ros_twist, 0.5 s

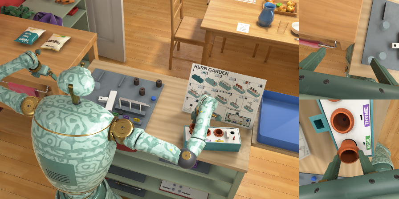R 363 -542 125, 8 20 -98, -96 -27 -13, 44. L 361 332 227, 44 0 -90, 0 -100 0, 110. Base. Camera -709 -620 1391, 67 21 -72, 31 -95 2

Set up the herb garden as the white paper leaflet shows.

right_twist: {linear: {x: -0.006, y: -0.003, z: -0.010}, angular: {x: -0.01, y: 0.06, z: 0.00}}
right_gripper: {position: 0.038}
left_twist: {linear: {x: 0.000, y: 0.000, z: 0.000}, angular: {x: 0.00, y: 0.00, z: 0.00}}
left_gripper: {position: 0.110}
cmd_vel: {linear: {x: 0.000, y: 0.000}, angular: {z: 0.000}}
